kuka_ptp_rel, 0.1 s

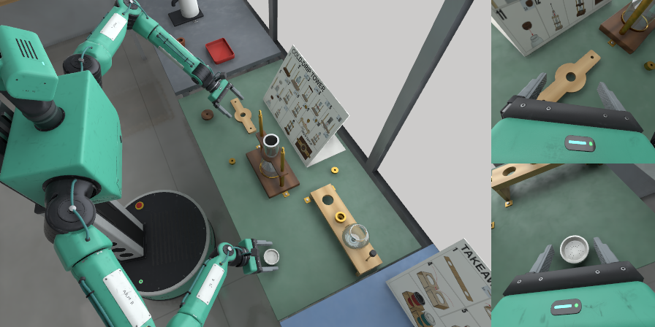R joints 56 62 -104 111 -8 -49 -78, 561 -327 24, 77 1 -64, 1 -100 0, 80. L joints 68 74 -110 106 58 -6 -168, 546 358 59, 57 -46 -68, -63 -78 -1, 104. Torso joints 641. Base. Camera 514 -610 1215, 2 50 -87, 98 -18 -8

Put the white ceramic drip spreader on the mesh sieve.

R: GRIP(45.3)
